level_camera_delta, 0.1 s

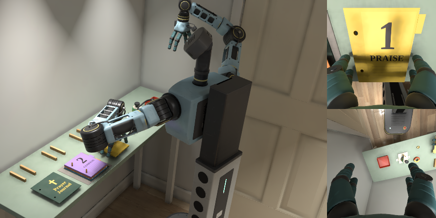R 147 688 1981, 0 100 0, -69 0 -72, 112, tips 19 -66 131, 19 66 131, -19 66 131, -19 -66 131. L -150 1080 1563, 0 100 0, 50 0 87, 112, tips 19 73 128, 19 -73 127, -19 -74 127, -19 73 127. Base. Camera 1104, 4 48 88, 100 -8 0

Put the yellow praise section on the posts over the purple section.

R500500500500500500500t500500500i500500500m500500500r500500500 L500500500500500500495t500487503i500511504m500513504r500487504 B500500500
